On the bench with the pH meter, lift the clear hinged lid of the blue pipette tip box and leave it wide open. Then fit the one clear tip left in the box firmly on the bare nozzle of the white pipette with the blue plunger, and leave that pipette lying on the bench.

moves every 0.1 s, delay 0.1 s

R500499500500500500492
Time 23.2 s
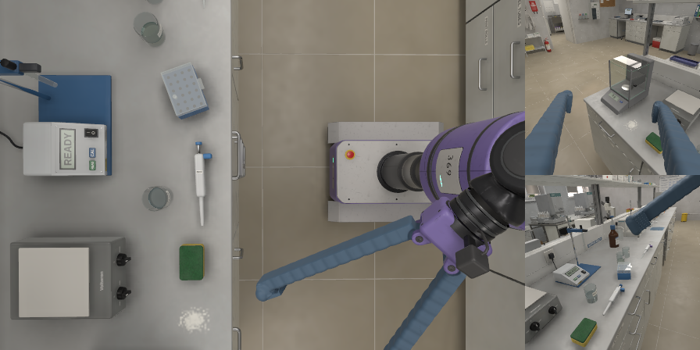C592 R526651179445549433428512568190e654516249

R499500503
R497501507500500500476
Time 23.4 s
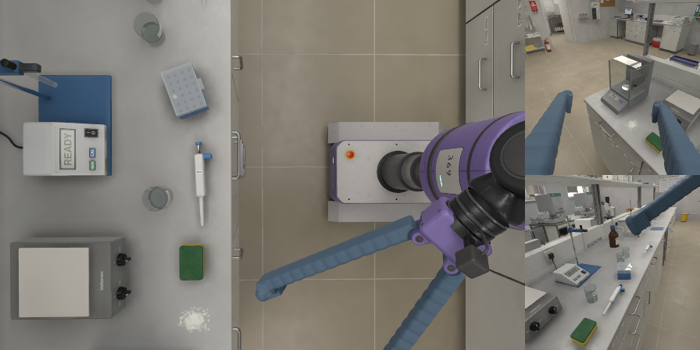C592 R526652180445549433428512568190e653517249

R493504514
R488508523500501500460
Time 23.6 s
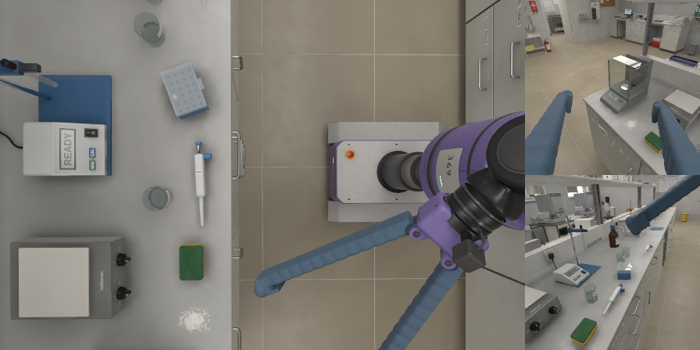C592 R524653184445549433428512568158e651517250

R483512532501502499468
R480514539502502498465
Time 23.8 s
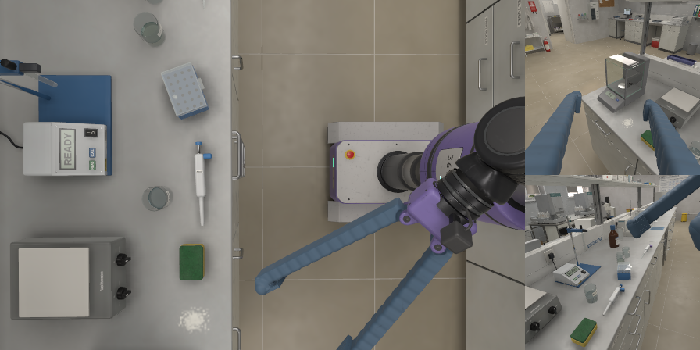C592 R520656192444550433429512569134e645517251

R479515543502503498500
R478517545502504498466
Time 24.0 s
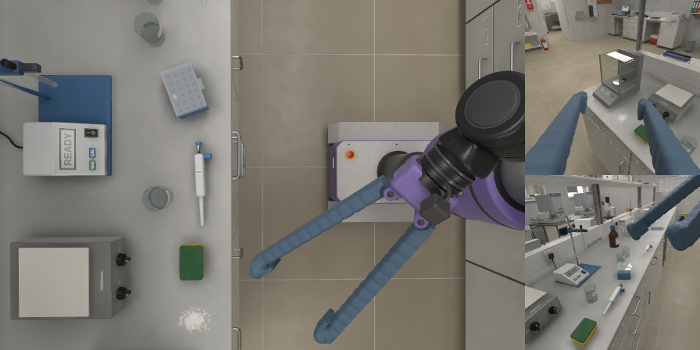C592 R516659199444551434430513570115e638519255

R479517545502504498500
R480517546502504498465
